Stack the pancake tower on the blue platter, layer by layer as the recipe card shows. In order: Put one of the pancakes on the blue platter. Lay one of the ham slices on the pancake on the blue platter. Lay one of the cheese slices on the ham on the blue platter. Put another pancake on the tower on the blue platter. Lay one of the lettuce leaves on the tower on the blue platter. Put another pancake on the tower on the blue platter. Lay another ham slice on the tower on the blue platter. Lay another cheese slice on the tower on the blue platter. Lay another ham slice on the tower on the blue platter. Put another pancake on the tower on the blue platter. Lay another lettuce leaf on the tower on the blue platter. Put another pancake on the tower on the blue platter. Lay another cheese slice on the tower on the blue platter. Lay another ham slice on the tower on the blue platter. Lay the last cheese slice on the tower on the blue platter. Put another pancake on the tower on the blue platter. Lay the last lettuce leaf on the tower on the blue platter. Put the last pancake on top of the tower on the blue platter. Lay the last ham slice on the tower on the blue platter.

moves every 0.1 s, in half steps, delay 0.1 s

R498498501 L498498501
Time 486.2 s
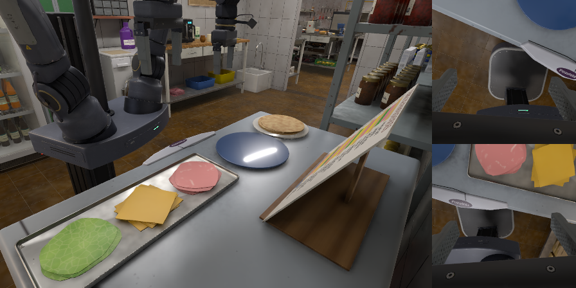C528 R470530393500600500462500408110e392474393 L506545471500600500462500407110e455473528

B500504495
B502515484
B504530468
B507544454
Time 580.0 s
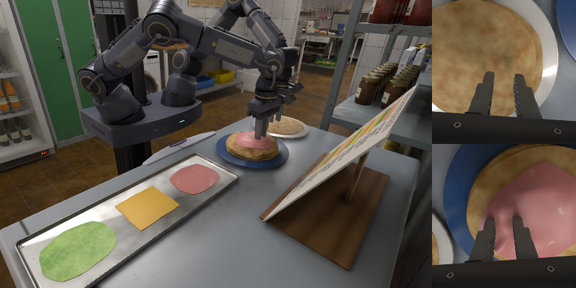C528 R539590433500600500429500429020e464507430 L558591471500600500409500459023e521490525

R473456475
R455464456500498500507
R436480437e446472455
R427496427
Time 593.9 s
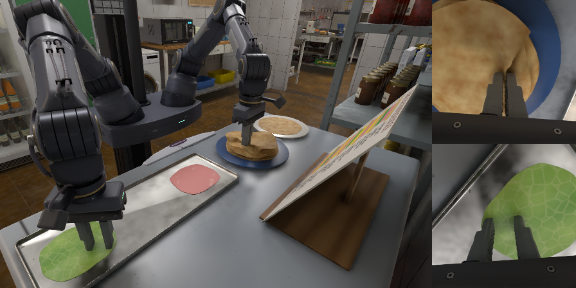C528 R449599329500600500401500485023e412509391 L525590419500600500440500420003e509499489

hold
L501504504502500499520
R500506503500500500496
R500506503500500500508
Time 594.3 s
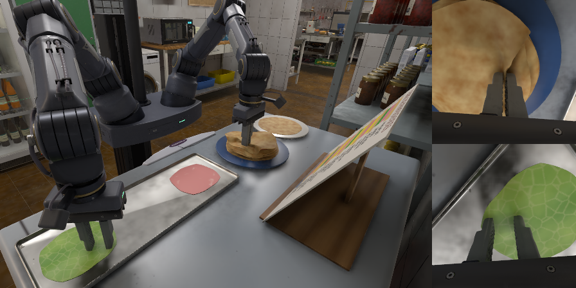C528 R449599329500600500401500484019e412510391 L525590419500600500440500420003e509499489

R500506503500500500497
hold
hold
R500506503500500500508
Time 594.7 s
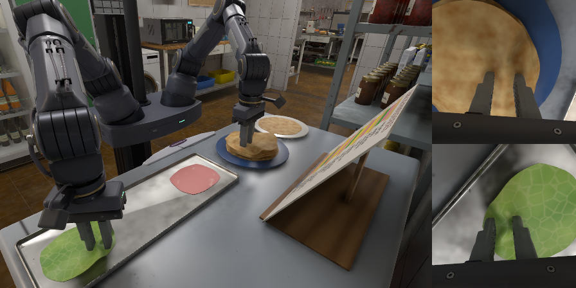C528 R449599329500600500401500484020e412510391 L525590419500600500440500420023e509499489

hold
R501506504500500500497
hold
hold
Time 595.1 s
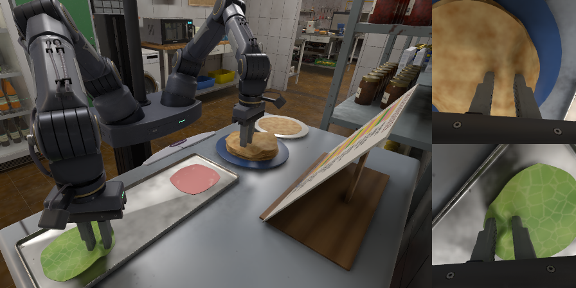C528 R449599329500600500401500484018e412510391 L525590419500600500440500420023e509499489

hold
R500506503500500500497
hold
R500506503500500500497
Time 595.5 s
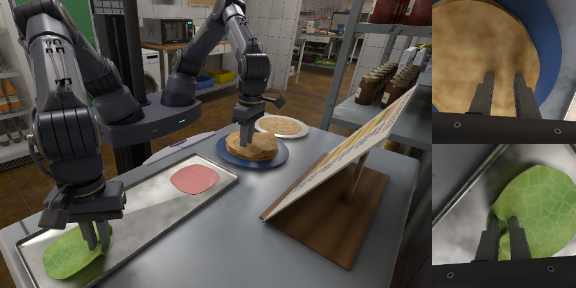C528 R449599329500600500401500484011e412509391 L525590419500600500440500420023e509499489

hold
R501506504500500500497
hold
hold
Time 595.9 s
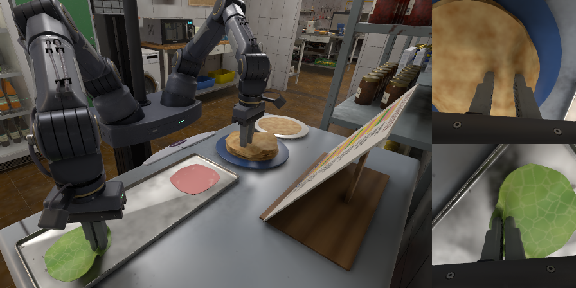C528 R449599329500600499401500484003e412509391 L525590419500600500440500420023e509499489

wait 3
R501482504 L501486504
R501458504 L504470509
R500432503500500500496 L511458526498508501500
R500416503 L521458547498518501500
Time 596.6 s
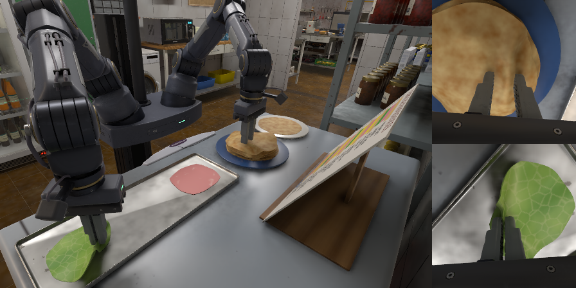C528 R449591329500600500401500484003e411506393 L527585421500600500438500422023e509496492

R501404504500498500500 L536476568500524500500
R503396505500496500508 L547496584500528500500
R515402521500490500500 L549506590500528500500
R528414539500482500500 L549506590500526500500
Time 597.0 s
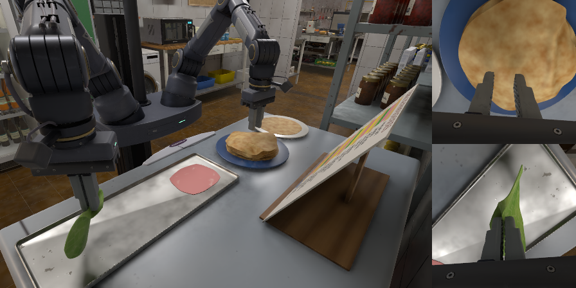C528 R450570330500600500402500480002e411500398 L536583437500600500424500435023e514491506

R545438561500480500500e500468527 L550506592500526500500
R558468576500480500500 L548506589500528500500
R565490582500480500500 L548508589502528499500
R567498585500480500500 L547512587502528499500
